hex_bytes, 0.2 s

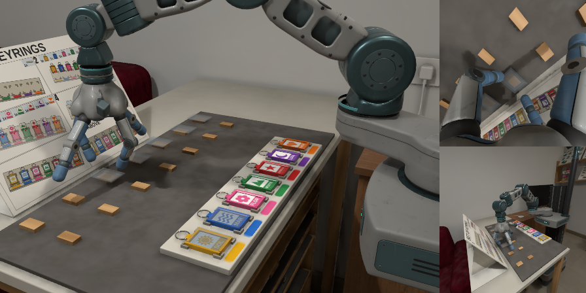R -230 377 820, 0 100 0, -89 0 45, 56, tips 0 -37 158, 124 0 138, 0 38 158, -124 0 138. Camera 1276, 0 39 92, 100 0 0

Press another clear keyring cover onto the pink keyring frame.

80780D88E800800800A5B800800800800800800800800800800800800
